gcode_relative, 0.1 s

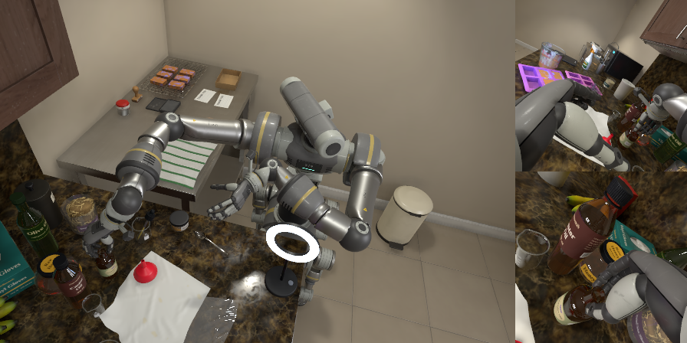R 722 -520 113, 1 0 -100, 54 -84 0, 20, tips 12 21 105, 18 54 106, 3 52 106, -11 46 102, -23 48 92. L 540 -255 240, 26 -92 -30, -97 -26 -3, 81, tips 13 11 103, 18 -89 104, 3 -89 106, -11 -90 102, -24 -88 86. Camera 1154 -46 969, -72 -11 -68, -23 97 10

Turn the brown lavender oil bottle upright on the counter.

T1 G91 G1 X0.0 Y0.2 Z0.5 A0.0 B0.0 C0.0 S26.9
T1 M100 (thumb) 0.5 -3.1 -0.5
T1 M100 (index) 0.2 3.3 -0.5
T1 M100 (middle) 0.0 3.7 -0.5
T1 M100 (ring) 0.0 4.3 0.0
T1 M100 (little) 0.0 3.8 0.0
